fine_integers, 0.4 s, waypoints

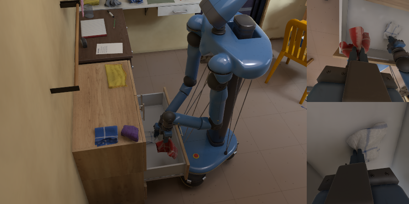R 365 -58 334, 36 0 -93, 93 1 36, 3. L 352 205 612, 6 0 -100, 0 -100 0, 12. Base. Camera 643 1333 2124, -13 -70 -71, -98 17 1
36474,-5821,33422,20116,20229,3813,264,35172,20524,61204,31369,22,928,1205,0,0,0

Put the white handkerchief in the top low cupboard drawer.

36197,-5978,33238,20149,20270,3731,1366,35186,20521,61190,31370,22,919,637,9,-6,0
